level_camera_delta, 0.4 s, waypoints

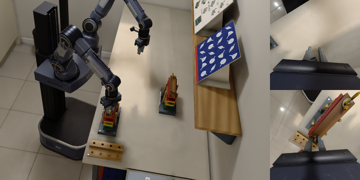R 26 1338 1092, 0 100 0, 79 0 61, 19. L 203 1293 1591, 0 100 0, 60 0 80, 24. Base. Camera 1535, 9 72 68, 99 -13 0

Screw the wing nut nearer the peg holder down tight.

R500489500500436500503 L500500500500500500500 B500500500
